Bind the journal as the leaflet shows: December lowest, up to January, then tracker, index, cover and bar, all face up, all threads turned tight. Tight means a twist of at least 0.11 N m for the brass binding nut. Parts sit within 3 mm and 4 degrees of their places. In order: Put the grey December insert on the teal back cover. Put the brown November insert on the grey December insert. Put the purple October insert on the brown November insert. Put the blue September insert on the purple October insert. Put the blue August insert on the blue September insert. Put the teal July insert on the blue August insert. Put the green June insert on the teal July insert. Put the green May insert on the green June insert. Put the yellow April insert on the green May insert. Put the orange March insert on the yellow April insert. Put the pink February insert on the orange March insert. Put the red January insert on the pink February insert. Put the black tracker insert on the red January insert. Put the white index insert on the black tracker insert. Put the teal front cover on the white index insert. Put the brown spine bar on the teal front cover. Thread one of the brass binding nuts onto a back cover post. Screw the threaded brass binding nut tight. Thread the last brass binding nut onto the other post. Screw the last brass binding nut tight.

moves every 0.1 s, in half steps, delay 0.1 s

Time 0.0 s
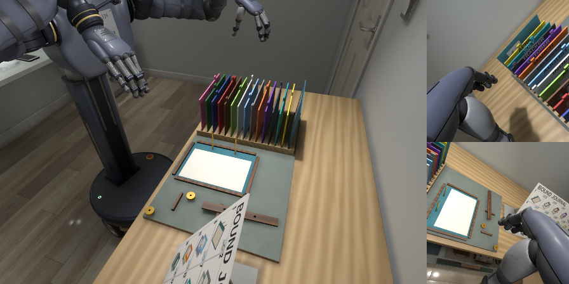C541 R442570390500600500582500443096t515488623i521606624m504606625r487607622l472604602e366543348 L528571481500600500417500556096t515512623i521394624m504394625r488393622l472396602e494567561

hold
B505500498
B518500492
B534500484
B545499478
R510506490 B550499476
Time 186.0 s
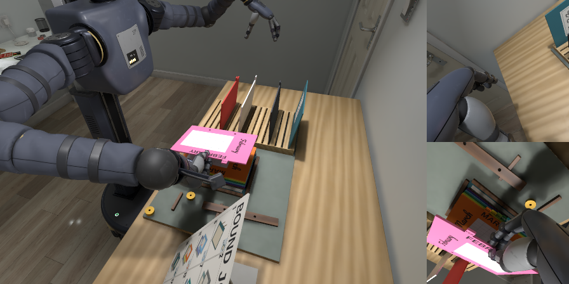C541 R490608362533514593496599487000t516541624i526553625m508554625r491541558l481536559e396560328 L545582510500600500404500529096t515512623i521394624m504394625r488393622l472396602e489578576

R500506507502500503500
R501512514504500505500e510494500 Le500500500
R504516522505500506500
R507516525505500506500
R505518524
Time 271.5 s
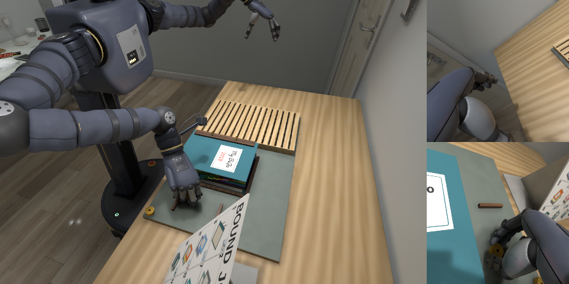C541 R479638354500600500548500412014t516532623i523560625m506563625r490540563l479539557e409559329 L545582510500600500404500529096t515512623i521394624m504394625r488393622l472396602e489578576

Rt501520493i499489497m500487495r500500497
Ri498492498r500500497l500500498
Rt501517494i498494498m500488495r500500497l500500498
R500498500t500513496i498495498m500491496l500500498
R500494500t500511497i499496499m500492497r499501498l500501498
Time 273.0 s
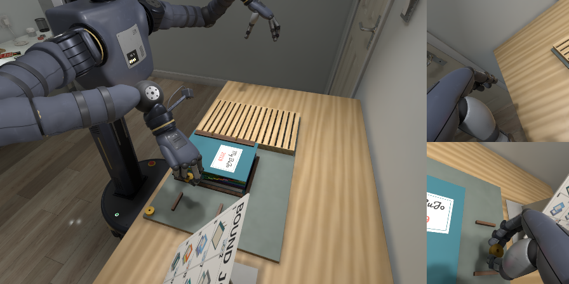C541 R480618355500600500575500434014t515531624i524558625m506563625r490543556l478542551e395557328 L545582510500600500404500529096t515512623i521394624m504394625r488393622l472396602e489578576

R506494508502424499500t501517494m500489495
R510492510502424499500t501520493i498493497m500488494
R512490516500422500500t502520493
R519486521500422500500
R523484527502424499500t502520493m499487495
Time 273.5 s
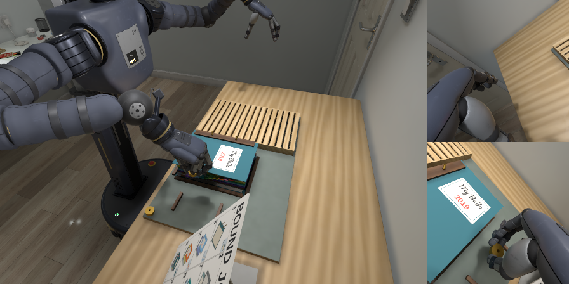C541 R483615358499600500600501499014t515531624i524558625m507563625r490543556l478542551e384560330 L545582510500600500404500529096t515512623i521394624m504394625r488393622l472396602e489578576

R525488533500422500500e542480496
R528494537499422498500e556476495
R531496537500422497500e570476497
R530500540500424500500e580482499
R531500541500424500500e589482505
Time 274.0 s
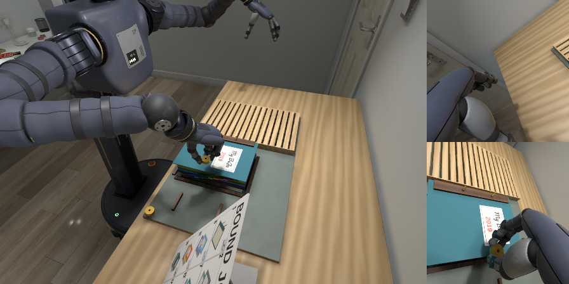C541 R490613367500600500576500565014t515532624i524558625m506563625r490543556l478542551e396555328 L545582510500600500404500529096t515512623i521394624m504394625r488393622l472396602e489578576

R531500544500424500500
R534498545502424499500
R535500546502424499500
R534500545500424500500e605496533
R533500543500424500500t502519494i499494498m500487494e607498542
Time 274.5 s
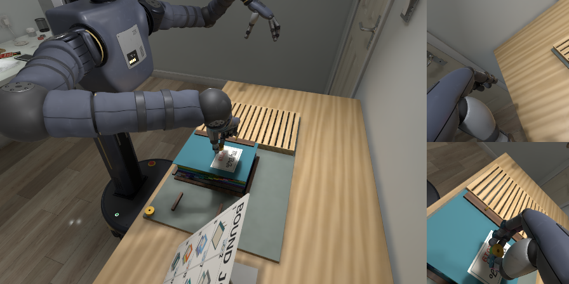C541 R499613379500600501516499599014t515532624i524558625m506563625r490543556l478542551e422553332 L545582510500600500404500529096t515512623i521394624m504394625r488393622l472396602e489578575

R531500541500424500500e602504548
R530500540499422498500e601504557
R528500537499424498500t501518494e592502561
R525500533500426500500t501514496i499496499m499489495e585502566
R523502530500426500500t500510497i499498500m499490496e572504566
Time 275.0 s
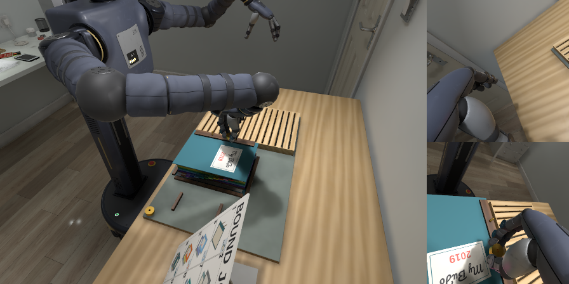C541 R508613390500600500447500585014t515531624i524558625m507563625r490543556l478542551e449553345 L545582510500600500404500529096t515512623i521394624m504394625r488393622l472396602e489578576

R522502526500426500500m499491496e566504568
R517502522499424498500e556502563
R513504518499422498500t500510497e545498559
R510504513500424500500e538496554
R507502510500426500500t500511497e528494544
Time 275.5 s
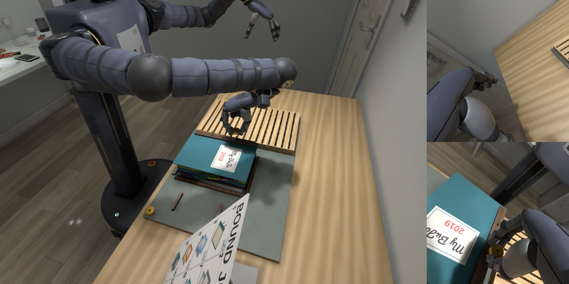C541 R512614395500600500407500537015t515531624i524559626m505563625r490543556l478542551e466554362 L545582510500600500404500529096t515512623i521394624m504394625r488393622l472396602e489578576

R504502505500428500500i499497499e520492533
R501504502500432500500t500512496e511482524
R500502500499448498500e507470520
R500500500499466498500
R500500500500484500500t500513496i499496498m500490496
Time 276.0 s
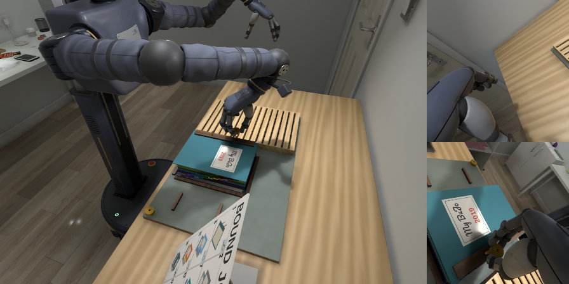C541 R513615397500600500404500473015t515531624i524558626m505563625r490543556l478542551e471550371 L545582510500600500404500529096t515512623i521394624m504394625r488393622l472396602e489578576

Rt500514496i499495498
Rt500515495m500489495
Rt500516495
Rt501517495i499495498m500488495
R499500498i499494498
R499502496498500501500
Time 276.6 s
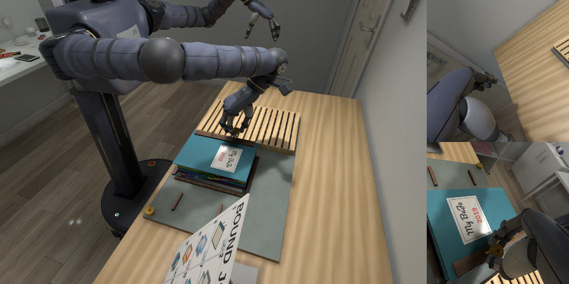C541 R513615397500600500405500469014t515531624i524558625m505563625r490543556l478542551e471549371 L545582510500600500404500529096t515512623i521394624m504394625r488393622l472396602e489578575

R501506494
R502508496500500503500
R500512497t500515495i499496499
R500512500
R500512500
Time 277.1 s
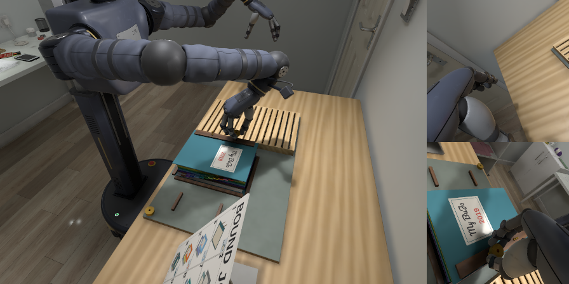C541 R514617396498600500405498469014t515531624i524558625m505563625r490543556l478542551e471551372 L545582510500600500404500529096t515512623i521394624m504394625r488393622l472396602e489578575

R500512500t500514496i499496499m501489496
R498510501
R500506500t499513496
R500504500t499513496i499497499m499490495
Rm499490496
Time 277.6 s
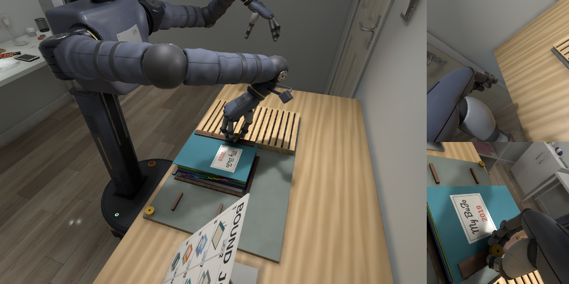C541 R514619396498600500405498469014t515531624i524558625m507563625r490543556l478542551e472552372 L545582510500600500404500529096t515512623i521394624m504394625r488393622l472396602e489578575

hold
Rt500515495i499496498m500489495
R498502501500502500500t500516495
R498500501500510497500
R497500500502524496500t501519494i498495499m499487495
R497500500500542497500t501521493i498494498m499486494e492502486
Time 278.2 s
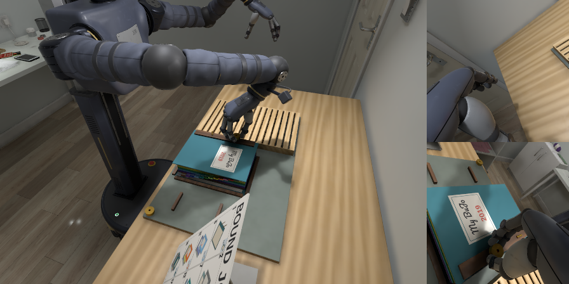C541 R514619396500600500403499474014t514531624i524558625m507563625r490543556l478542551e471552372 L545582510500600500404500529096t515512623i521394624m504394625r488393622l472396602e489578575

R496500501500562500500t501519493m499487494
R497500502500586500500t501520493e480512467
R497500502502604499500t501517495i499496499m500488495e471508452
R495500504502614499500t501516495i499497499m500489495
R496500505500616500500t501515495e443500428
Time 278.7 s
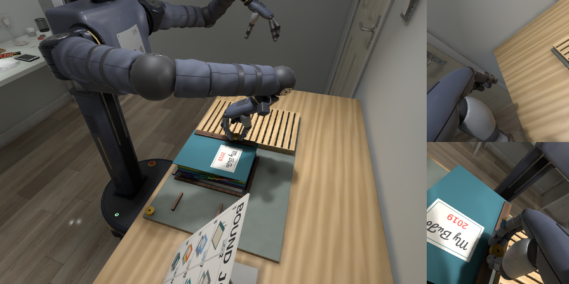C541 R513619396500600500411500546014t515531624i524558625m507562625r490543556l478542551e467554364 L545582510500600500404500529096t515512623i521394624m504394625r488393622l472396602e489578576

R498500504500616500500t500513496i499497499m499490496
R498500504500616500500i499498499m499491496e424486427
R501500504502616499500t501515495i499497499m499490496
R501500504502614499500e418478442
R504500505502606499500t501516495i499496499e431466459
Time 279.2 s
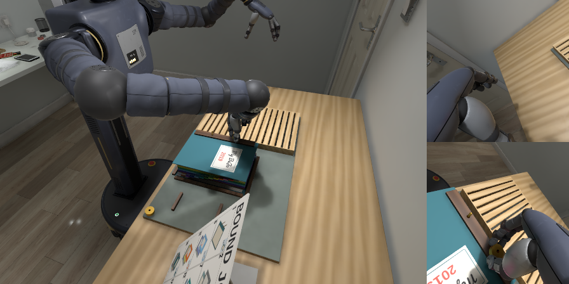C541 R512620397500600499499501600015t515530624i524558625m506562625r490543556l478542551e449552345 L545582510500600500404500529096t515512623i521394624m504394625r488393622l472396602e489578576

R504500505502598499500t501519494i499495499m500488495
R502500503502580499500t502522493i499493498m500487494e467444493
R504500502502556499500t502524491i499492497m499486493
R504500502500540500500t502521493i499494498m499487494
R504500502500534500500t501516495i499498499m499489495
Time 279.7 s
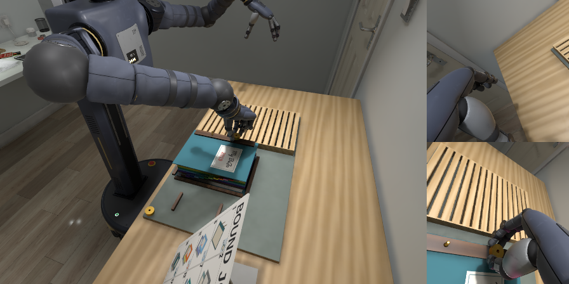C541 R512620398500600500565500576013t514531624i524557625m506562625r490543556l478542551e437540340 L545582510500600500404500529096t515512623i521394624m504394625r488393622l472396602e489578576

R504500502500532500500t501518494i499497499m500488495
R504500502500534500500t501515496i499499500m500490496
R503500500498534501500t501517494i499497499e518434544
R503500500498534501500t501519494i499496499m500489495e512460529
R501500502500534500500t501516495i499497499m500490496e503490508
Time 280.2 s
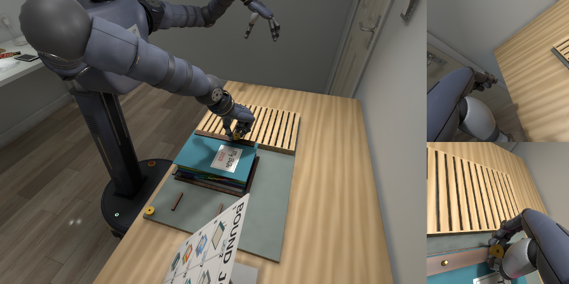C541 R513620398500600500585500552014t514531624i524558625m506562625r490543556l478542551e439526347 L545582510500600500404500529096t515512623i521394624m504394625r488393622l472396602e489578576

R503500500500536500500t501514496i499499500e496518488
R503502500500536500500t502515495i499498499e495538476
R503500500500536500500t502517495i499497499m499489495e495546474
R503500500500536500500i499496499m499488495e499546478
R503500500500542500500t503519494e502546483
